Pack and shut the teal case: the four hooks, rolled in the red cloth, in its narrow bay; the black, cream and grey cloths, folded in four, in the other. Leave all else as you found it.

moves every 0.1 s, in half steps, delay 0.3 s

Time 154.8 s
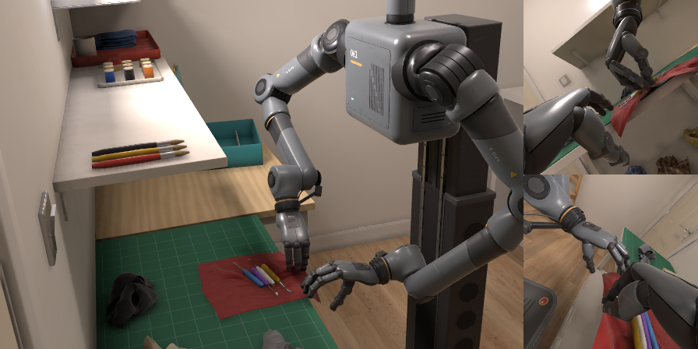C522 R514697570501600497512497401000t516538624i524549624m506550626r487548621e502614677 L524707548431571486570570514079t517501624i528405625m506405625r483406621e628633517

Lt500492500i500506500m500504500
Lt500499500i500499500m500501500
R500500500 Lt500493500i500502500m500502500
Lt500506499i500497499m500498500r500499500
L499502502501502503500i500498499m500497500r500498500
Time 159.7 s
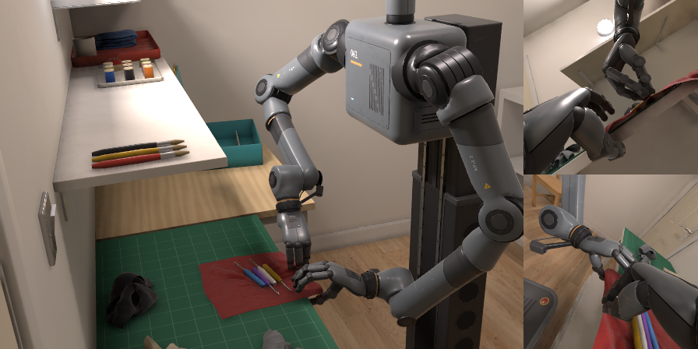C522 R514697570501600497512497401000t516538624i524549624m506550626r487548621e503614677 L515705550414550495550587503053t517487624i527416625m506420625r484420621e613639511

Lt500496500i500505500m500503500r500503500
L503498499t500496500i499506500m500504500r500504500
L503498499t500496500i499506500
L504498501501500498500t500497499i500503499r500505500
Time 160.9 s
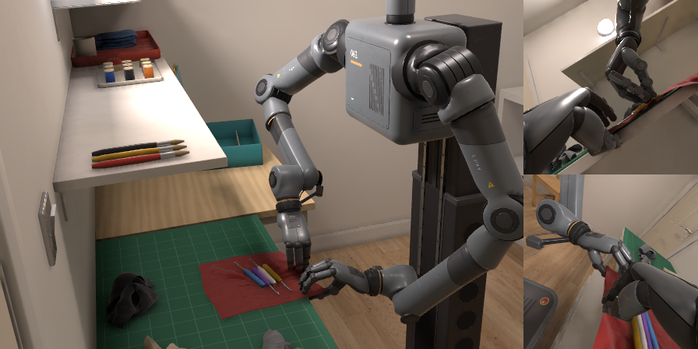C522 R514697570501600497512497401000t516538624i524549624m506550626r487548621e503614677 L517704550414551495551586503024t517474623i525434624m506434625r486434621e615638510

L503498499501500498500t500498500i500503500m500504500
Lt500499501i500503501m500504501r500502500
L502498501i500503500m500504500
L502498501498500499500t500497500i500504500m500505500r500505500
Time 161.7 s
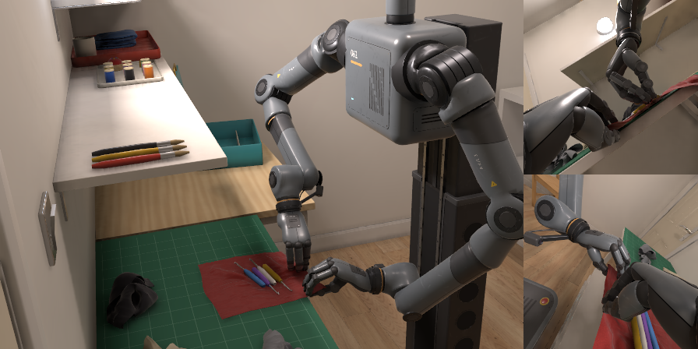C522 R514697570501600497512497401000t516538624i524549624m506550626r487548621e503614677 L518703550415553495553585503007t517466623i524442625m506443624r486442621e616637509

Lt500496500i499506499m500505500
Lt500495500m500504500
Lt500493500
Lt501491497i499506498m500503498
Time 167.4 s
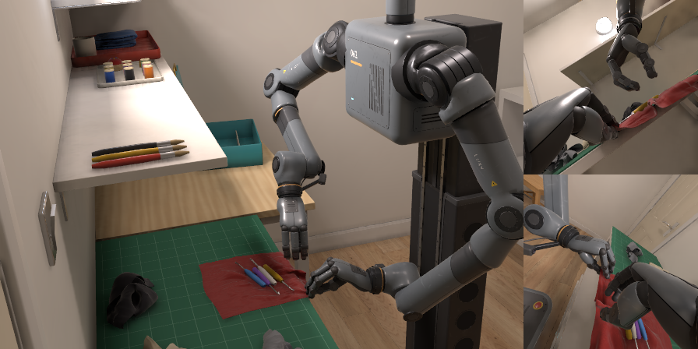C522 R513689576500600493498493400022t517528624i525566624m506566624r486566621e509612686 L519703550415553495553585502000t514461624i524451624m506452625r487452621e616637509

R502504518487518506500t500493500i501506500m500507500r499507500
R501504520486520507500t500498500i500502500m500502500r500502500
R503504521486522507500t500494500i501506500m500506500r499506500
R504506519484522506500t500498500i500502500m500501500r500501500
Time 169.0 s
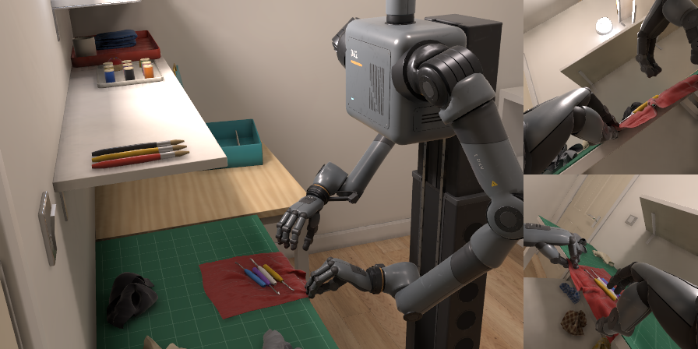C522 R512693591467586461445449434058t517510624i527584624m506584625r484584621e599624676 L519703550415553495553585502000t514461624i524451624m506452625r487452621e616637509

R501520503489518517500t500497500i500503500m500503500r500503500e517500439
R501518503488518514500e507504454
R499512502493510507500t500498500e496506492
Re489506531
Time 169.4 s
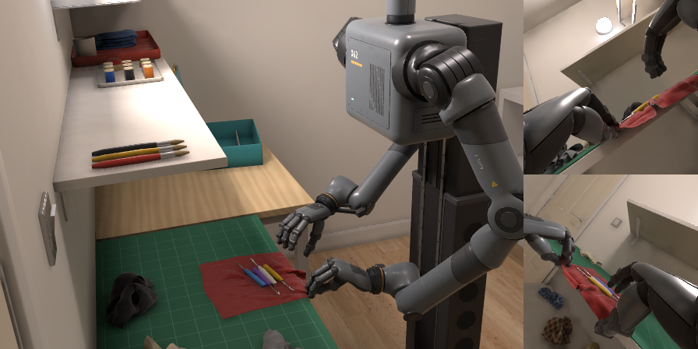C522 R512697592452577459444437447064t517506624i527587624m506587625r484588621e610623656 L519703550415553495553585503000t514461624i524451624m506452625r487452621e616637509

Re487504544
R503500499e485502543
Re485502540
Re483502539
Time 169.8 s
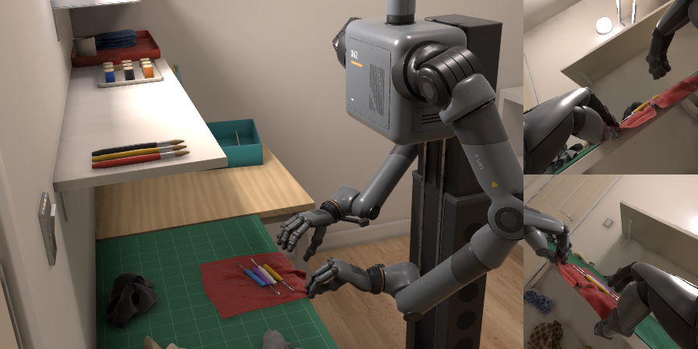C522 R511698592445573458444431454068t517505624i527589624m506589625r484589621e610624654 L519703550415553495553585503000t514461624i524451624m506452625r487452621e617637509

Rm500501500r500501500e482502538
R500506500498504503500t500498500i500502500m500502500r500502500
R501516503493510510500t500499500i500501500m500501500r500501500e492512490
R501520503491516513500t500497500i500503500m500503500r500502500e492516480
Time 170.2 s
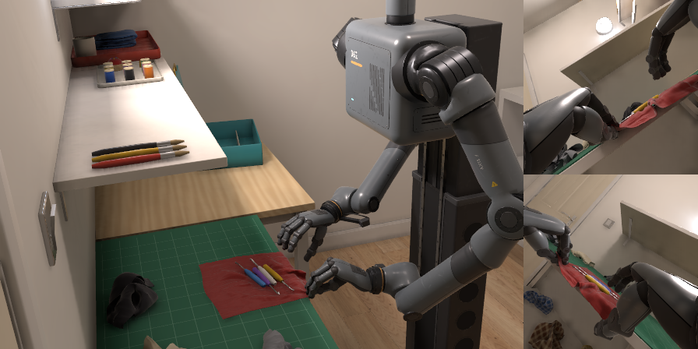C522 R512698592445573459444431454068t517504624i527589624m506589625r484589621e607624663 L519703550415553495553585503000t514461624i524451624m506452625r487452621e617637509

R499520502489516512500t500499500i500501500m500501500r500501500e487518479
R497520501489514512500t500497500i500503500m500503500r500503500e481520485
R497518501492512512500t500499500i500501500m500501500r500501500e481520489
R499516502494510508500t500497500i500503500m500503500r500503500e484516492
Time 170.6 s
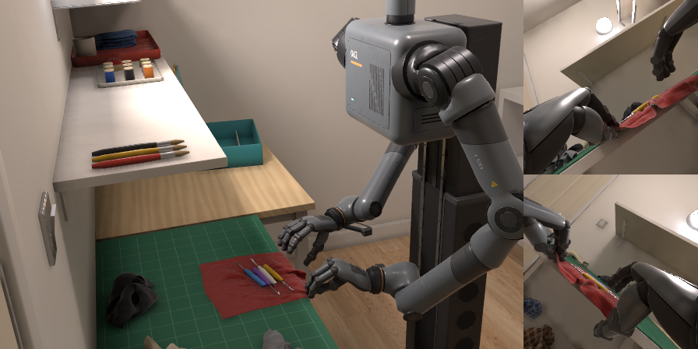C522 R511701593437566460445425463072t516503624i528591624m506591625r483591621e604627663 L519703550415553495553585503000t514461624i524451624m506452625r487452621e617637509

R499512502496508507500e484512494
R500508500m500502500
hold
R500500500498500499500
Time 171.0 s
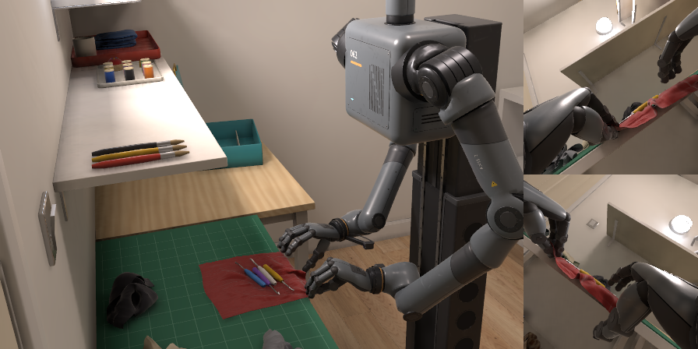C522 R511705593428558462449419472077t516500624i528594625m506594625r483593621e600631660 L519703550415553495553585502000t514461624i524451624m506452625r487452621e617637509

hold
R500500500500500500500t501499500i500501500m500501500r500501500
R498502499
R495504497499500502500e489506505
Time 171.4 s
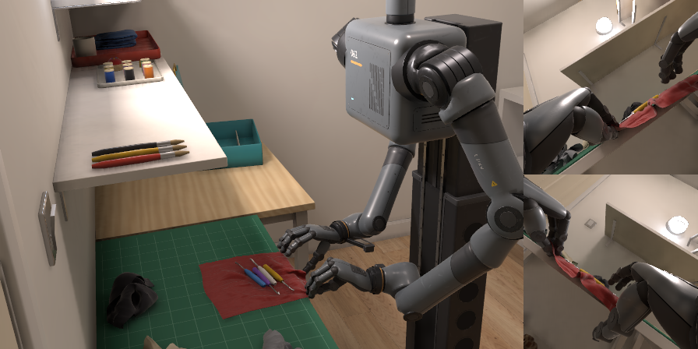C522 R510705593427557462449418474079t516499624i528594625m506595625r483594621e599632660 L519703550415553495553585502000t514461624i524451624m506452625r487452621e616637509

R492504497t500499500i500501500m500501500r500502500e482510509
R489504495499500504500r500501500e480512508
R489506495t500498500i500502500m500502500r500502500
R489504495499500502500
R488502492499500502500
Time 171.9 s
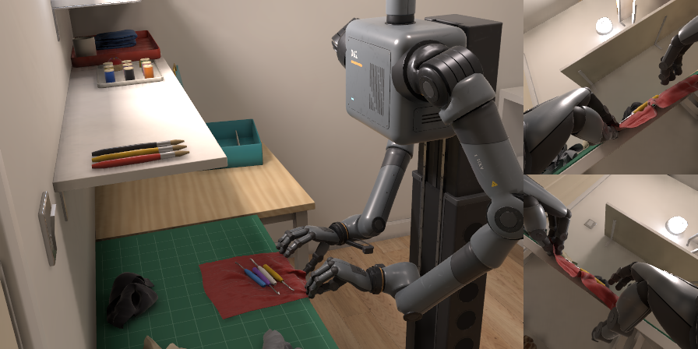C522 R509706593427556462450417474081t517498624i528595625m506596625r483596621e597633661 L519703550415553495553585503000t514461624i524451624m506452625r487452621e616637509

R486500493499500502500e483508503
R484500494499500502500e480508508
R486500496e484508506
R486498493499500502500e487506501
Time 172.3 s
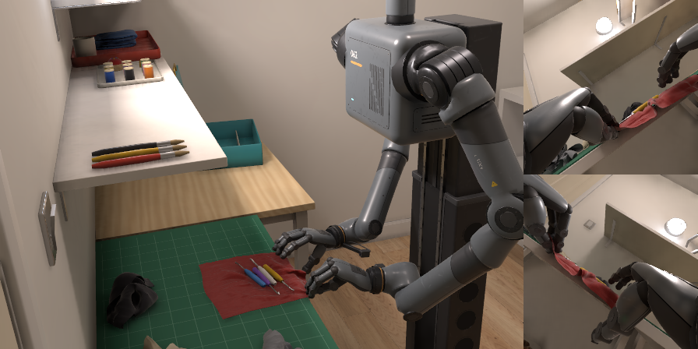C522 R507707591426555461452416475085t517496624i528597625m506597625r483597621e594635660 L519703550415553495553585503000t514461624i524451624m506452625r487452621e617637509

R487498494
R489498495
R491498496
R492498497
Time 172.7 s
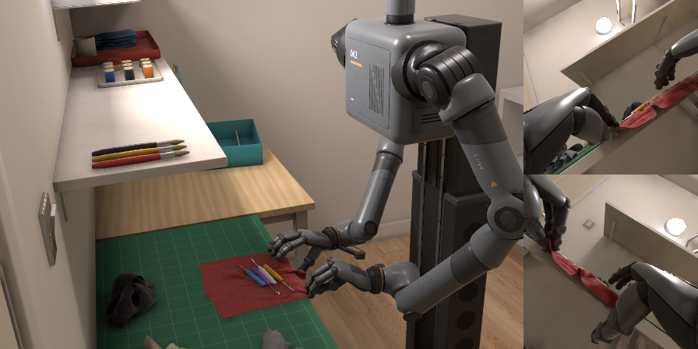C522 R504707590425553461453415476085t517496624i528597625m506597625r483597621e590637661 L519703550415553495553585502000t514461624i524451624m506452625r487452621e616637509

hold
hold
Ri500499500m500499500
R503500499t500501500i500498500r500498500
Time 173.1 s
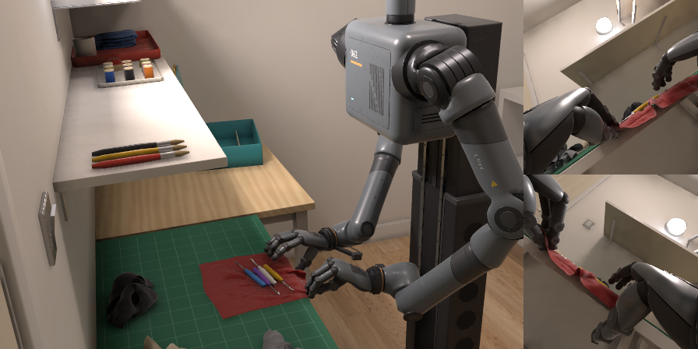C522 R502706589425553461453415476085t517496624i528597625m506597625r483597621e589638661 L519703550415553495553585503000t514461624i524451624m506452625r487452621e616637509

R503498499t500507501i500495501m500498500r500495500
R502496501t500504500i500496500m500496500r500497500
R502496501t500503500i500495500m500495500r500496500
R502496501t500502499m500495500r500496500
R502496501t500503500i500495500m500495500
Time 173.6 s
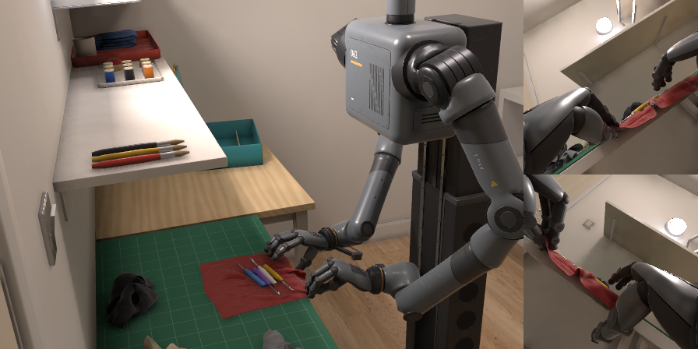C522 R502706589425553461453415476082t517498624i528595625m506596625r483595621e589637661 L519703550415553495553585503000t514461624i524451624m506452625r487452621e616637509

R503494502t500504500m500495500r500496500
R503494502t500504500i500495500m500495500r500496500
R503496502t500504500m500496500r500496500
R503496502t500504500i500495500m500495500r500496500
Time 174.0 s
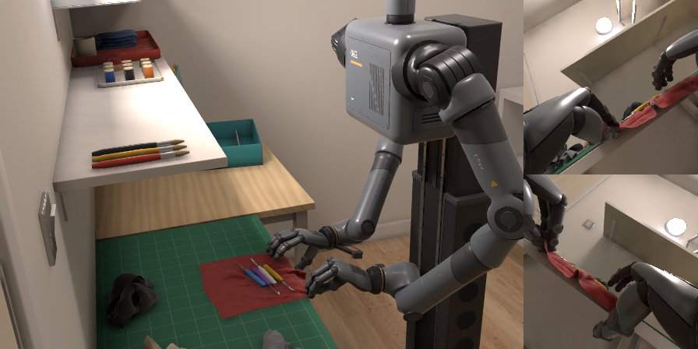C522 R502705589425553461453415476071t517502624i527590625m506590625r484590621e590637661 L519703550415553495553585503000t514461624i524451624m506452625r487452621e616637509

R503494502t500504500m500496500r500496500
R503494502t500504500i500495500m500495500r500495500
R504494501t500504500m500496500r500495500
Rt500504500i500495500m500495500r500495500
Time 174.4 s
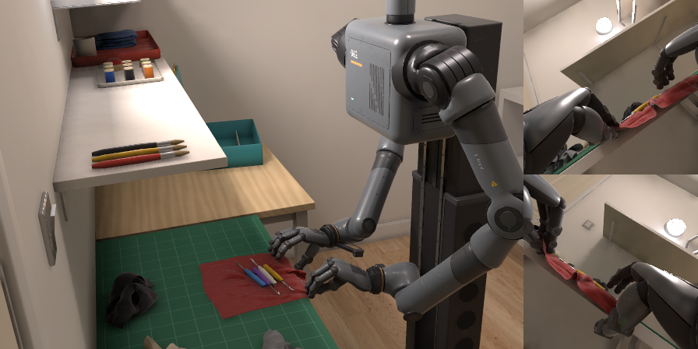C522 R503704590425553461453415476061t517507624i527584625m506585625r484586621e591636662 L519703550415553495553585503000t514461624i524451624m506452625r487452621e616637509

R502496501t500504500r500495500
R503496502t500504500i500495500m500495500r500495500
R503498502t500504500r500496500
R503498502t499504500i500495500m500495500r500495500
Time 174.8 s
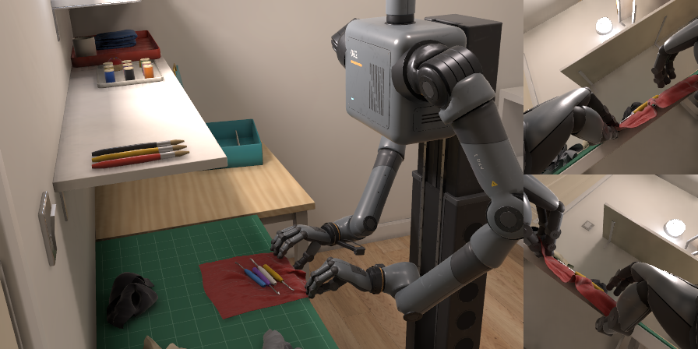C522 R504703590425553461453415476051t517511624i526579625m506579625r484580621e592635662 L519703550415553495553585503000t514461624i524451624m506452625r487452621e616637509

Rt499504500m500497500
R502498501t500505500i500496500m500496500r500496500
R504498501t500505500
Rt500505500i500496500m500496500r500496500
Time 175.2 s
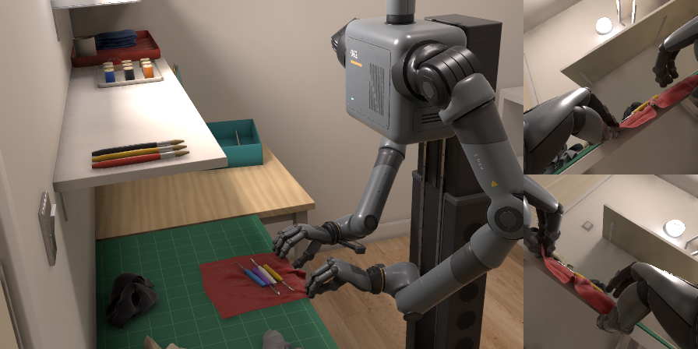C522 R504702590425553461453415476042t517516624i526574625m506574625r485574621e593635663 L519703550415553495553585503000t514461624i524451624m506452625r487452621e616637509

R502498501t500505500
R503498502t500504499r500496500
Rt501510498i500494499m500497499
R502500501t500504500i500496500m500496500r500496500
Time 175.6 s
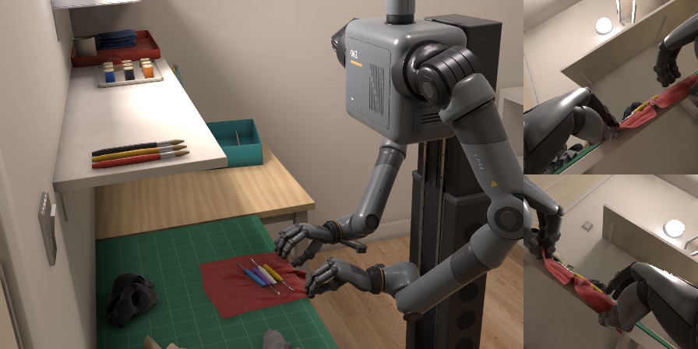C522 R505702590425553461453415476032t517521624i526570625m506570625r485570621e593634663 L519703550415553495553585503000t514461624i524451624m506452625r487452621e616637509

R503500502t500503500m500496500
Rt499501501i500497501m500496501r500496500
R502498501t500503500i500497500m500497500
R502498501i500497499m500499499r500496500
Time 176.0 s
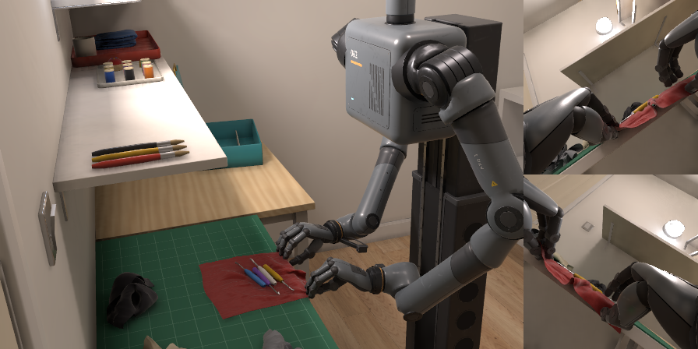C522 R506702591425553461453415476019t517529623i525564624m506566624r486566621e594634663 L519703550415553495553585503000t514461624i524451624m506452625r487452621e616637509

R503500502t501510498i499494498m500496499
Rt500503500i500496500m500495500r500496500
R502500501t500502501m500496501
R502500501t500498501i500502501m500501501
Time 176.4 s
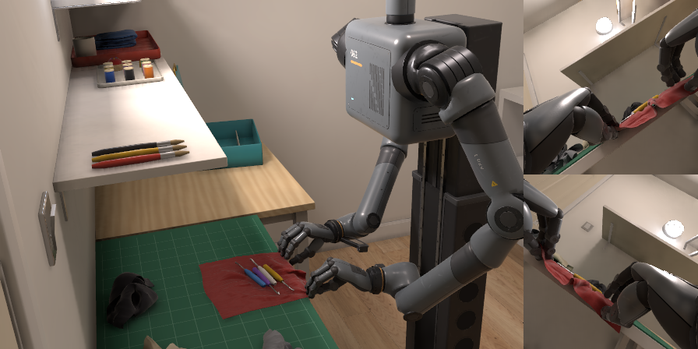C522 R506702591425553461453415476014t517531623i525561625m506562624r486562621e594634664 L519703550415553495553585503000t514461624i524451624m506452625r487452621e616637509

Rt500507498i500497499m500499499
Rt500504500i500497500m500496500r500497500
Rt500503500i500496500m500495500r501494500
R502500501t500501501i500497500m500496500
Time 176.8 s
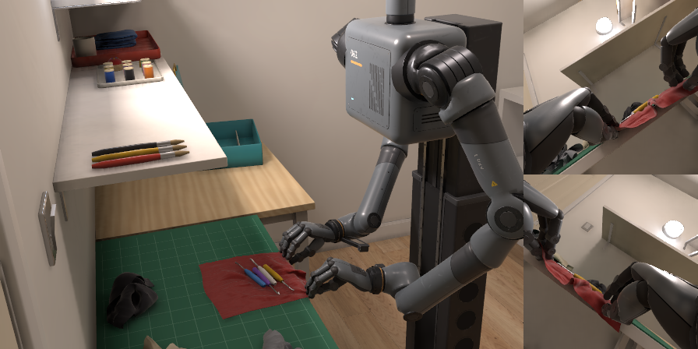C522 R507702591425553461453415476007t517535624i525558625m506559625r486558621e594633664 L519703550415553495553585503000t514461624i524451624m506452625r487452621e616637509

Rt500503500i500496500m500496500
Rt500501500i500499500m500499500
Rt500505498i500497499m500498499
Rt501512495i499493497m500496498
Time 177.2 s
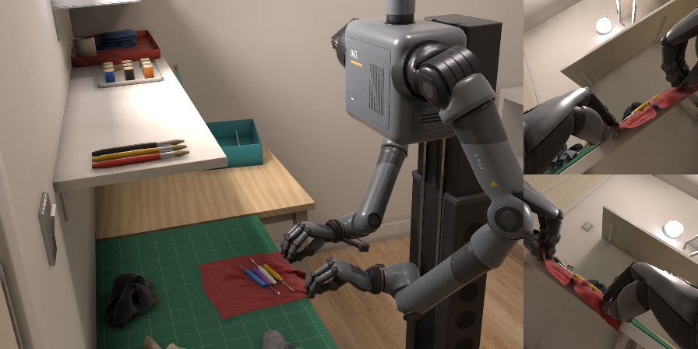C522 R507702592425553461453415476000t517539623i524554624m506554625r487552621e594633664 L519703550415553495553585503000t514461624i524451624m506452625r487452621e616637509

Rt502519492i499489495m500494497
Rt501510497i499493498m500497499
Rt501505499i500496499m500499500
R501500498t501501499i500499499m500501500r500501500
R504500498499498502500t501497500i500502500m500503500r500503500
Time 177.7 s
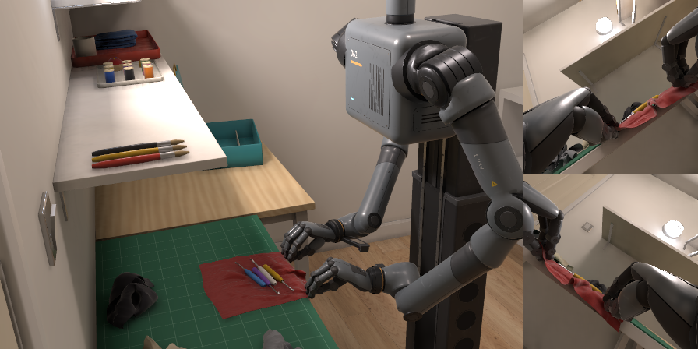C522 R507702592425553461453415476000t516543622i524552625m506551624r487552621e594633664 L519703550415553495553585503000t514461624i524451624m506452625r487452621e616637509

R505500496t500491501i501509501m500508501r499507499
R505500496499498502500t500494501i500504500m500505500r500505500
R506500494498498503500t500491501i501508500m500508500r499508500
R506500494498498503500t500498500i500501500m500503500r500503500
R506500494499498504500t500494500i501506500m500507500r499507500
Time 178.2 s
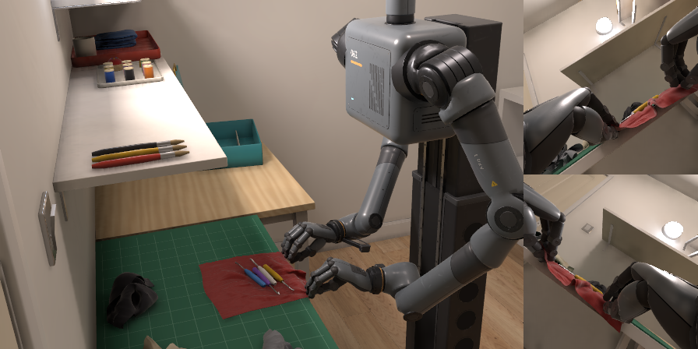C522 R508702591425552460454415476003t517537623i524558625m506556625r487556621e594634664 L519703550415553495553585503000t514461624i524451624m506452625r487452621e616637509

R506502494499496504500t500498500i500502500m500502500r500502500
R506502492t500493500i501506500m500506500r499506500
R506502492499498502500t500498500i500502500m500502500r500502500
R504502493498498503500t500494500i501506500m500506500r499506500
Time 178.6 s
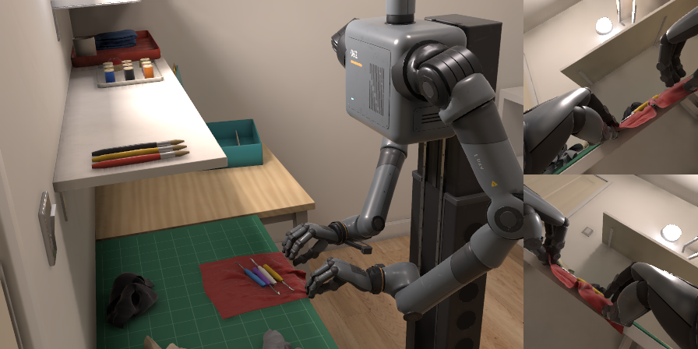C522 R509702590424550458457413476015t517532623i525562625m506563624r486563621e593634664 L519703550415553495553585503000t514461624i524451624m506452625r487452621e616637509

R504500493498496503500t500498500i500502500m500502500r500502500
R503500492498496503500t500494500i501506500m500506500r499506500
R503502492t500498500i500502500m500502500r500502500
R503504492499496502500t500494500i501506500m500506500r499506500
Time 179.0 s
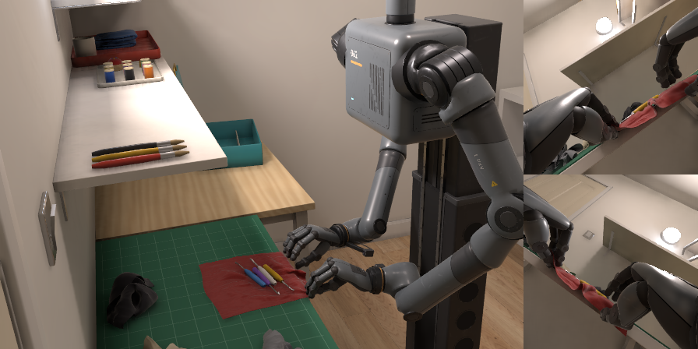C522 R510702588424547456459412476025t516527623i525568625m506567624r486568621e592635664 L519703550415553495553585503000t514461624i524451624m506452625r487452621e616637509

R503506492498496503500t500498500i500501500m500502500r500501500
R503506492498496503500t500494500i501505500m500506500r500505500
R501504491498496503500t500498500i500502500m500502500r500502500
R502506489499496502500t500494500i501506500m500505500r499506500
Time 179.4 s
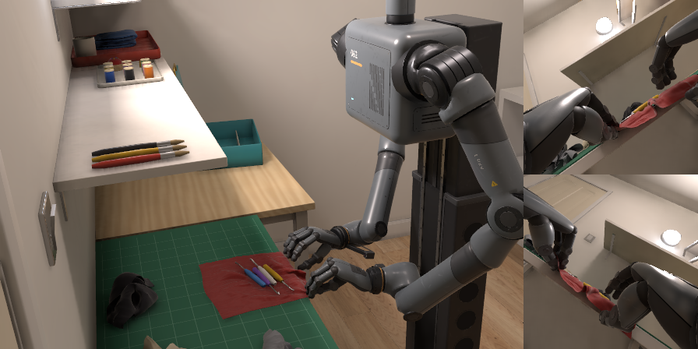C522 R511702586424545453461411476034t516522623i526573625m506572624r485573621e590636664 L519703550415553495553585503000t514461624i524451624m506452625r487452621e616637509

R502506489499496502500t500498500i500502500m500501500r500502500
R501504491498496503500t500494500i501505500m500505500r500505500
R501506491499496502500t500498500i500501500m500502500r500501500
R501504488499496502500t501494500i501506500m500506500r499506500
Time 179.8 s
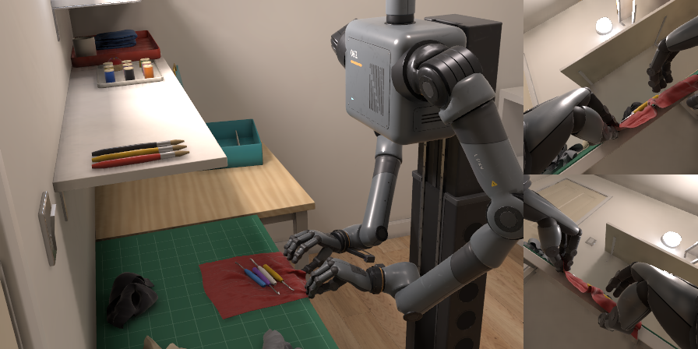C522 R512704584425543450464410476043t516517623i526577625m506577624r485577621e587638663 L519703550415553495553585503000t514461624i524451624m506452625r487452621e616637509

R501504488t501498500i500502500m500502500r500502500
R502502489t500494500i501506500m500506500r499506500
R501502488m500504500
R496502488500498500500t500496500
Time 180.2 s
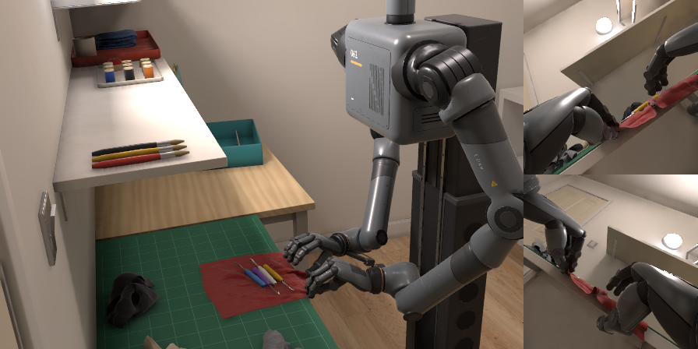C522 R512705581425541448466409476052t517513623i527581625m506582624r484582621e585639662 L519703550415553495553585503000t514461624i524451624m506452625r487452621e616637509

R490500486
R484498484
R481496485
R483496489
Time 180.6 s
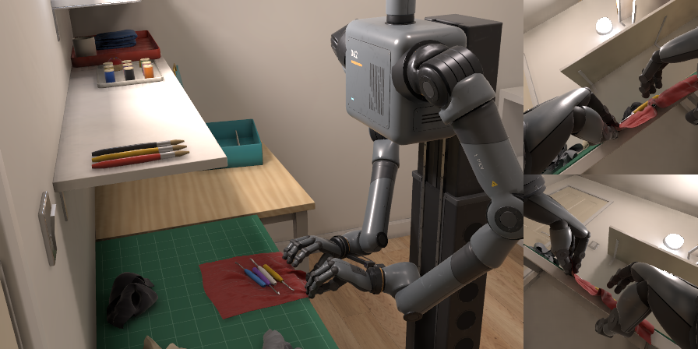C522 R511705579426541447467409476061t517508624i527586625m506586624r484586621e584640660 L519703550415553495553585503000t514461624i524451624m506452625r487452621e616637509

R487496491t500501500i500498500m500499500r500498500
R493494496t500505500
R498490499t500503500m500498500
R502488501t500504500i500499500m500499500r500498500
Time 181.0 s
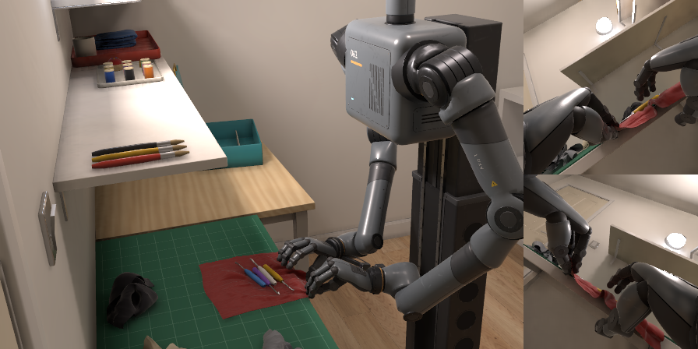C522 R508704576426541447467409476062t517508624i527586625m506586624r484586621e582641658 L519703550415553495553585503000t514461624i524451624m506452625r487452621e616637509

R502486501t500508500i500495500m500497500r500497500
R502486501t499500500i500500499m500499500
R502484501t500505500i500497500m500497500r500496500
R502484501t500499500i500498500r500498500
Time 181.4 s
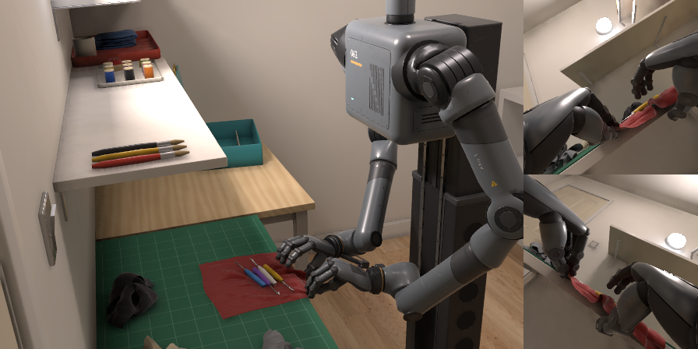C522 R507702575426541447467409476056t517512624i527584625m506584624r484584621e583641659 L519703550415553495553585503000t514461624i524451624m506452625r487452621e616637509

R502486501t500502500i500498500m500499500r500495500
R502488501t501508499i500495500m500498500r500495500
R502490501t500499500i500499500m500499500r500498500
Rt500506500i500496500m500497500r500497500
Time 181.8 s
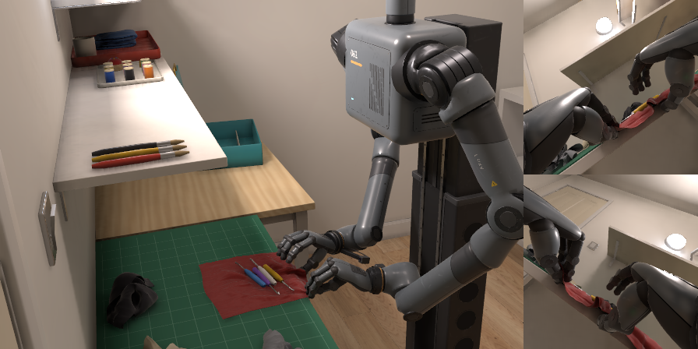C522 R508699576426541447467409476049t517515624i527580625m506581625r484580621e585639660 L519703550415553495553585503000t514461624i524451624m506452625r487452621e616637509

R500498500t500497500i500499500m500497500r500501500
Rt500498500i500500501
Ri500501500r500502500
hold
hold
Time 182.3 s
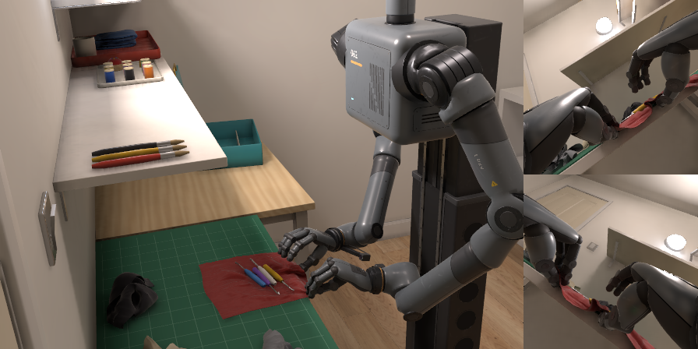C522 R508697576426541447467409476042t517520624i526576625m506579625r485576621e587639661 L519703550415553495553585503000t514461624i524451624m506452625r487452621e616637509

R499500504i500499500m500499500
R498500506i500499500m500499500r500498500
R496502509500502500500t500505500i500498500r501494500
R497502512t500502500m500498500r500498500
R498502513501502498500t500504500i500498500m500499500r500496500
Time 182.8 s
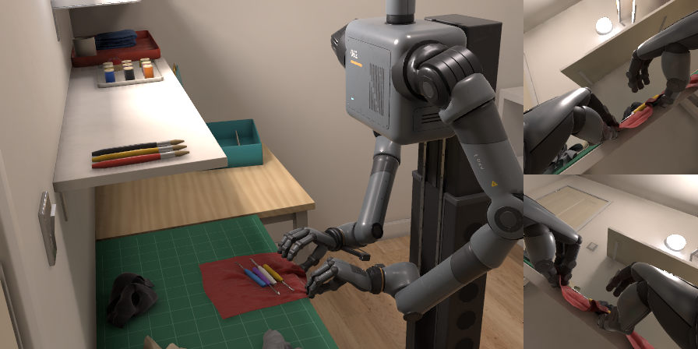C522 R508697576426541447467409476044t517516623i526577625m506577625r485577621e587639661 L519703550415553495553585503000t514461624i524451624m506452625r487452621e616637509

R497502515t499500500m500498500r500501500
R496502517501502498500t500499500r500501500
R496500517501504498500t500499500i500499500m500498500r500501500
R496502517t500501500m500499500
